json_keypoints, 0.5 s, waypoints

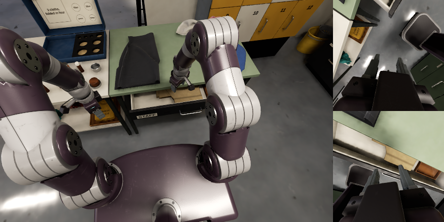R 498 -161 214, 20 -2 -98, 56 -82 13, 56. L 380 244 263, 1 -1 -100, -91 -42 -1, 50. Base. Head -10 62. Camera 6 -11 878, 46 -8 -88, -17 -99 0
{"right": {"points": [474.4, -157.6, 331.3, 477.0, -129.3, 208.6, 519.7, -191.8, 218.8]}, "left": {"points": [379.1, 244.4, 383.4, 348.6, 229.2, 263.1, 412.0, 258.3, 263.6]}, "base": [0.0, 0.0, 0.000], "head": [-0.172, 1.080]}

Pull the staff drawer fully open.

{"right": {"points": [459.9, -177.7, 319.7, 444.0, -155.3, 196.9, 506.9, -198.0, 204.7]}, "left": {"points": [389.3, 264.7, 383.4, 356.5, 255.0, 263.2, 423.7, 273.7, 263.6]}, "base": [0.1, -0.1, 0.000]}
